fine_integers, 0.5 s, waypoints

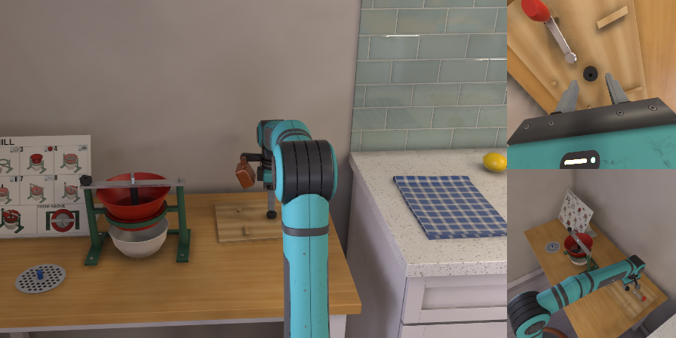R 751 -103 67, 0 0 -100, -95 30 0, 50. Camera -683 284 902, 88 -20 -44, -23 -97 0
75127,-10263,6692,18561,-25297,-32,4986

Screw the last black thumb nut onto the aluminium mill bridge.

75233,-10310,2484,18577,-25323,42,4986
